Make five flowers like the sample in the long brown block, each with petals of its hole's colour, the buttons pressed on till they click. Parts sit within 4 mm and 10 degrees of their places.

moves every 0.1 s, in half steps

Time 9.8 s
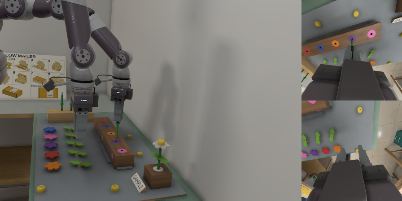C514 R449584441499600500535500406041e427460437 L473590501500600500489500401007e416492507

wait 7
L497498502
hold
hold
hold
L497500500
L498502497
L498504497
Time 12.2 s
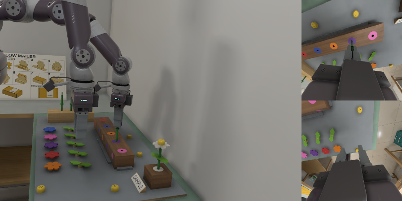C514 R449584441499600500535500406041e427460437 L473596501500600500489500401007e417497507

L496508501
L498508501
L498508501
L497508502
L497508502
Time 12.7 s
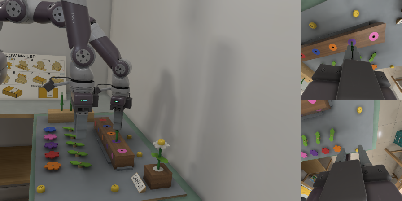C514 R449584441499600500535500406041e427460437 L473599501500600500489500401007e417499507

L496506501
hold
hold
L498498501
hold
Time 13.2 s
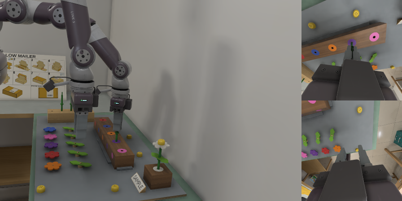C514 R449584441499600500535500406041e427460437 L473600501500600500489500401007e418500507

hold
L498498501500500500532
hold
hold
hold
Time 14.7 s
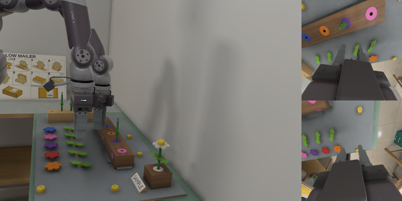C514 R449584441499600500535500406041e427461437 L454598494501600500486500401039e412485503

Re500502500 L424568473e502518473
L429566476500502500500
L443554481500502500500
L460534488
L475518494498502501500
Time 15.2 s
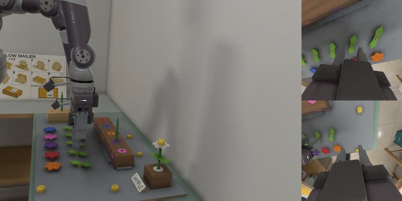C514 R449584441499600500535500406041e427461437 L439613488500600501484501401039e412491496

L492506499
hold
hold
hold
L497506500
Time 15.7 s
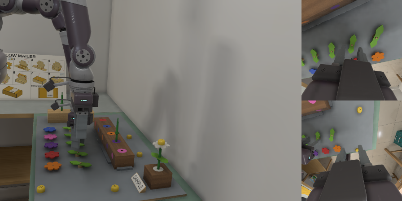C514 R449584441499600500535500406041e427461437 L439614488500600500484500401039e412492496

L497518500
L497526500
L497530500
L500526500
L498522501
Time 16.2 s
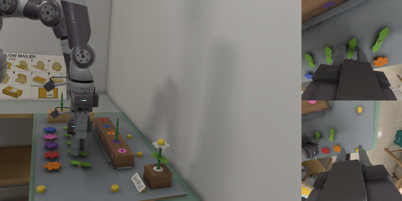C514 R449584441499600500535500406041e427461437 L439621488500600500483500401039e413499495

hold
hold
hold
hold
L498500501499500498461
hold
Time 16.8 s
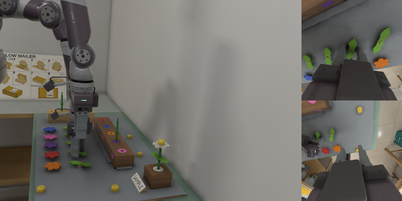C514 R449584441499600500535500406041e427461437 L439622488500600500483500401030e413500495

hold
hold
L497490500
L497476500
L502452503500502500500
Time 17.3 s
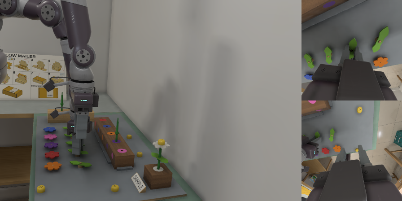C514 R449584441499600500535500406041e427461437 L439620488501600500484500401018e413498495

L509428506500506500500
L520414510500512500500
L531412514501518502500
L545416519501524502500
L555422523501528502500
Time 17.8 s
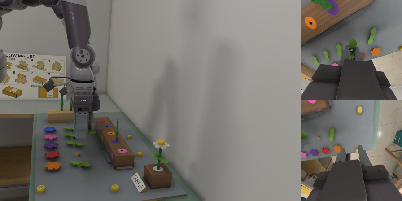C514 R449584441499600500535500406041e427461437 L446598491501600500470500405018e410482499

L559432525500530500500
L562444525500532500500
L562456525500534500500
L562464525502534499500
L558478523502530499500
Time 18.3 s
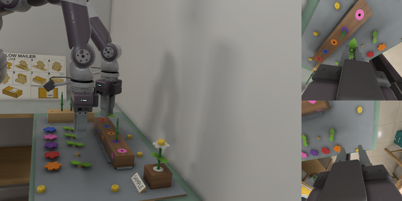C514 R449584441499600500535500406041e427461437 L464584497500600500442500419018e412480505

L550492519499526498500
L534506514499520498500
L517512509500510497500
L505512504502504499500
hold
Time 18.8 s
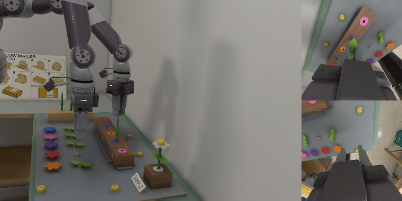C514 R449584441499600500535500406041e427461437 L473585501500600500430500429018e415488507

hold
hold
hold
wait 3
L496500501
L496502501
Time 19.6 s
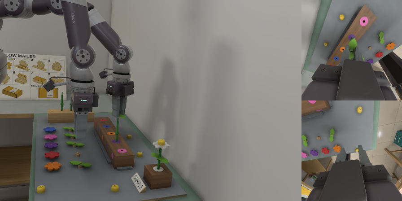C514 R449584441499600500535500406041e427461437 L472585501500600500430500429018e415488507

L496504501
L497506502
L497508502
L498508501
L497508500
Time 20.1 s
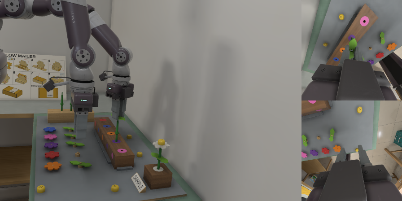C514 R449584441499600500535500406041e427461437 L472588501500600500430500429018e416490507

L497510500
L498510501
L498508501
L497508502
L496508501
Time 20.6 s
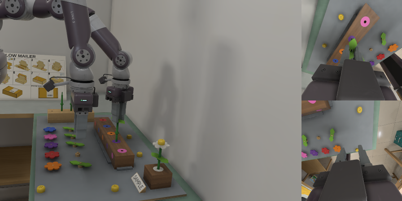C514 R449584441499600500535500406041e427461437 L472591501500600500430500429018e416492507

L496508501
L496508501
L498510501
L498510501
L498508501
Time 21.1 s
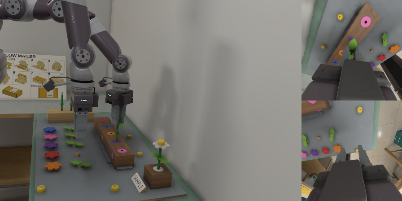C514 R449584441499600500535500406041e427461437 L472594501500600500430500429018e417494507

L496508501
L496508501
L498508501
L498508501
L498508501
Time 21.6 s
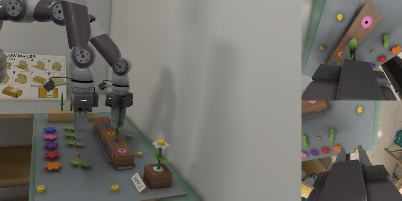C514 R449584441499600500535500406041e427461437 L472597501500600500430500429018e417497507

L497508500
L496508501
L497508502
L498508501
L498508501
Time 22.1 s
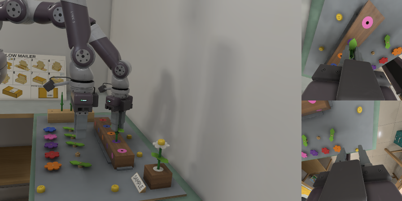C514 R449584441499600500535500406041e427461437 L472600501500600500430500429018e418499507

L497508500
L496510501
L496510501
L498506501
hold
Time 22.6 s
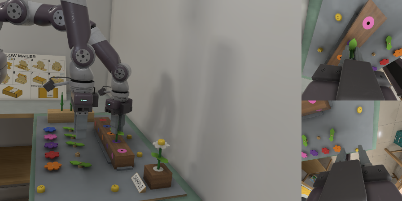C514 R449584441499600500535500406041e427461437 L472602501500600500430500429018e418501507

hold
hold
L496498501500500500515
hold
hold
hold
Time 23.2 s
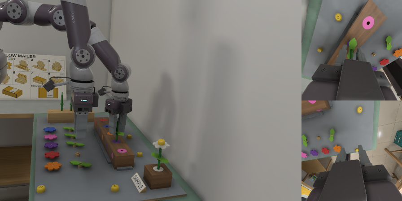C514 R449584441499600500535500406041e427461437 L472602501500600500430500429033e418501507

L498488501
L498470501
L497448502
L496428501
L490426507500496500500
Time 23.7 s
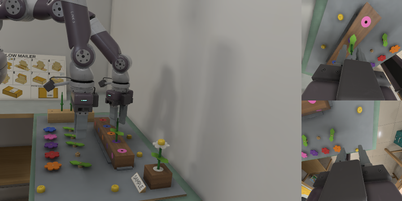C514 R449584441499600500535500406041e427461437 L472592501500600500430501429033e416493507

L479442519500490500500
L464458535500480500500
L452470552500470500500
L442478562500464500500
L436484564500462503500
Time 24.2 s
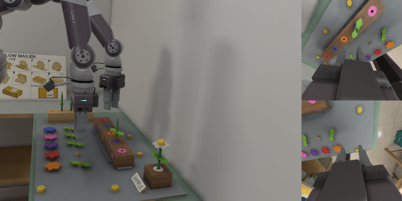C514 R449584441499600500535500406041e427461437 L463581511501600500447501415033e410476513

L436488564500464503500
L439490565500464500500
L437490563500462500500
L437492563501462502500
L439494562501464502500
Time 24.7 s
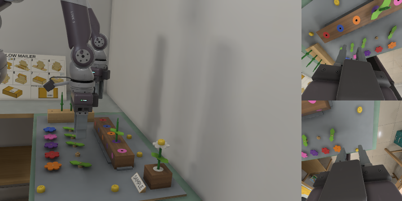C514 R449584441499600500535500406041e427461437 L446578529501600500480500402033e403466524

L439494562501464502500
L437494563501462502500
L437496563500462500500
L437498563500464500500
L439496565501464502500
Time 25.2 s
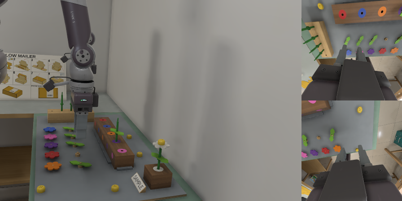C514 R449584441499600500535500406041e427461437 L429577546501600500515500401033e394460535

L437498563501462502500
L437498563501462502500
L439500562501464502500
L437500563501464502500
L437502563501464502500
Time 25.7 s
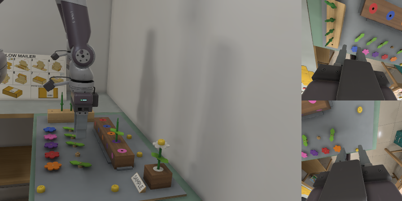C514 R449584441499600500535500406041e427461437 L413577563501600500548500412033e385458546

L439502565500462500500
L441504561500464500500
L444506555501466502500
L454508545501472502500
L470510530501482502500
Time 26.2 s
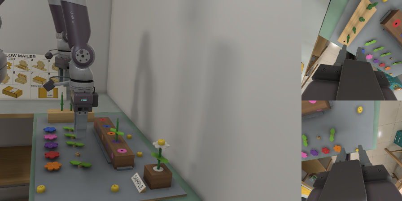C514 R449584441499600499535500406041e427461437 L398579579501600499573499432033e377459557

L484508515503492500500
L494502505
hold
hold
hold
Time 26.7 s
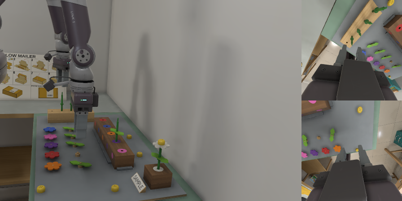C514 R449584441499600499535500406041e427461437 L396580581501600500575500434033e376460558

hold
hold
hold
L500498497
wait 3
L497514500500498500491
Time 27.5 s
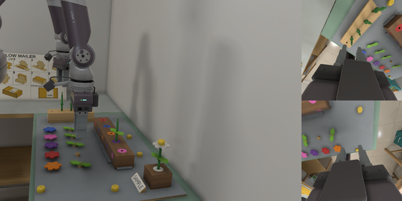C514 R449584441499600499535500406041e427461437 L396580581501600501575500434033e376460558

L497530500
L499542498500500500500
L499550498
L499552498
L498550497
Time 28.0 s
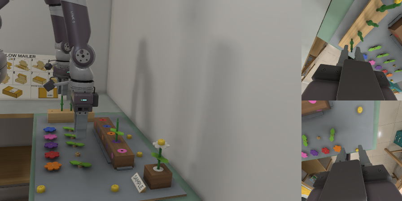C514 R449584441499600499535500406041e427461437 L396592581500600500576500435024e380469563

L498544497
L499532498
L497516500
hold
L499498498
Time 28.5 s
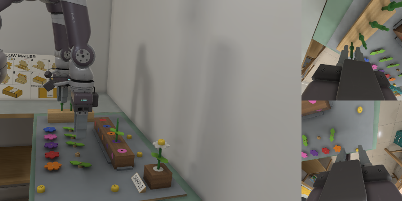C514 R449584441499600499535500406041e427461437 L396600581500600500576500435024e383476566

hold
L499498498500500500476
hold
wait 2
L499496498
L499482498
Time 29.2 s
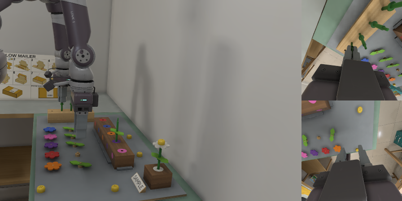C514 R449584441499600499535500406041e427461437 L396600581500600500576500435007e383476566

L499466498
L499448498
L502436496500502500500
L524442489500506500500
L548458481500512500500
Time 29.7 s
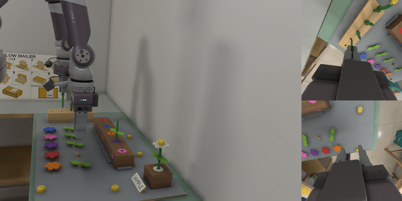C514 R449584441499600499535500406041e427461437 L398586580501600501574500433007e380465560

L571476474498518501500
L586488467498522501500
L590496463499522498500
L590502463500522497500
L590504466500524497500
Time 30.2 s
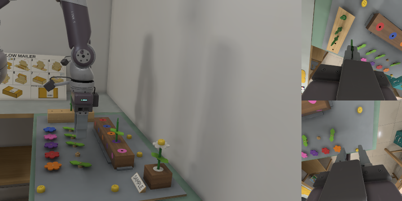C514 R449584441499600499535500406041e427461437 L422583571499600501560501420007e391467551

L589508465499524498500
L587512466499522498500
L584516468499520498500
L571516474499518498500
L554516479500516497500
